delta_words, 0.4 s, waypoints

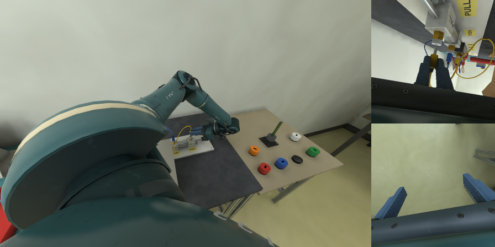R 494 227 -363, 0 100 0, -57 0 82, 110. L 38 473 480, -85 46 26, -30 0 -95, 13. Base. Head 55 41. Camera 585, 0 65 76, 100 0 0

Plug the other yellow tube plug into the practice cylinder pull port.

R right 1 L down 3 tipright 1 close 13 B500500500 E496500
